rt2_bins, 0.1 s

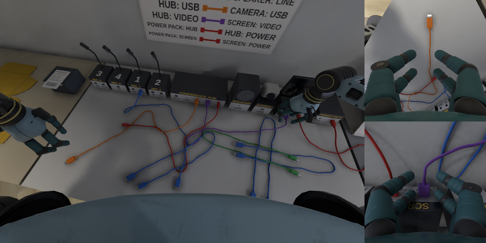R 441 -447 44, 4 -1 -100, 18 98 0, 33, tips 19 -25 131, 19 25 131, -19 25 131, -19 -25 131. L 288 378 164, -1 0 -100, 84 54 0, 29, tips 18 23 131, 19 -22 131, -19 -23 131, -19 23 131. Base. Head 0 60. Camera 118 0 569, 50 0 -87, 0 -100 0

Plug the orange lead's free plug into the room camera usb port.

0 129 133 130 128 128 128 180 128 128 128 128 128 128 128 128 128 128 128 128 127 129 125 128 128 96 190 128 128 128 128 128 128 128 128 128 128 128 128 128 128 128 128 128
